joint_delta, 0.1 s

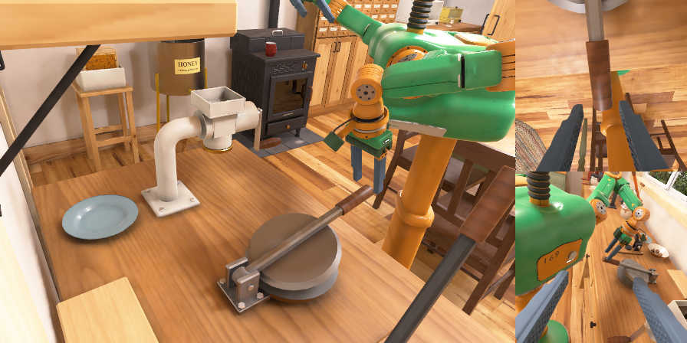R joints 107 45 -73 71 -18 104 -72, 287 -79 423, -47 77 -42, 81 57 15, 80. L joints 51 126 -62 139 -63 81 57, 129 287 159, -23 -22 -95, 71 -71 -1, 44. Torso joints 902. Camera 277 944 545, 11 -85 -52, -98 -17 7

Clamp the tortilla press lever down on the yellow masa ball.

L500498503498502502501500
